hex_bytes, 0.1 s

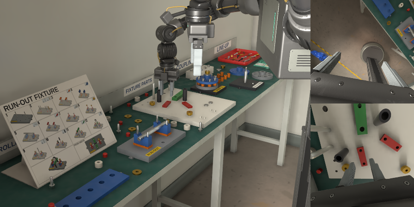R 54 718 1961, 0 100 0, 94 0 -35, 38. L 110 339 1150, 0 100 0, 2 0 100, 110. Base. Camera 781, 0 37 93, 100 0 0

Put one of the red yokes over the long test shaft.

80E807870800800800A74800800800800800800000800800800
